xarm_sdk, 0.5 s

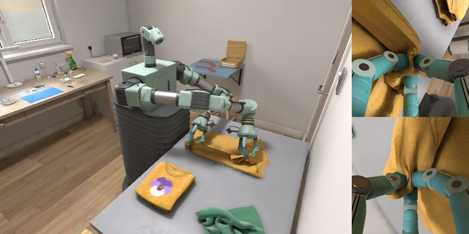R 622 -39 822, 28 -63 -72, 11 77 -63, 3, tips 0 -11 144, 8 3 143, -7 4 143. L 347 -86 819, 0 -82 -57, 0 -57 82, 4, tips 0 11 144, 8 -3 143, -9 -5 143. Base. Camera 789 -846 1483, -50 71 -50, 82 57 -2
right.set_servo_cartesian([621.8, -38.9, 822.3, -139.0, 16.4, -174.0])
right.set_gripper_position(17)
right.move_thumb(0.0, -11.1, 144.0)
right.move_index(7.7, 3.4, 142.7)
right.move_middle(-7.5, 4.4, 142.8)
left.set_servo_cartesian([347.0, -85.8, 819.4, 124.9, 0.2, 0.2])
left.set_gripper_position(23)
left.move_thumb(0.0, 10.5, 144.0)
left.move_index(8.1, -3.5, 142.9)
left.move_middle(-9.2, -5.0, 142.7)
base.move(0.0, 0.0, 0.0)

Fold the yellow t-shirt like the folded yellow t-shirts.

right.set_servo_cartesian([622.0, -40.1, 822.5, -139.0, 16.4, -174.0])
right.set_gripper_position(72)
right.move_thumb(0.0, 7.8, 132.6)
right.move_index(-14.2, -8.4, 125.7)
right.move_middle(14.4, -8.1, 125.7)
left.set_servo_cartesian([346.3, -87.5, 819.2, 124.8, 0.2, 0.2])
left.set_gripper_position(68)
left.move_thumb(0.0, -8.3, 132.6)
left.move_index(-14.7, 8.4, 125.3)
left.move_middle(13.7, 8.0, 125.7)
base.move(0.1, 0.0, 0.0)
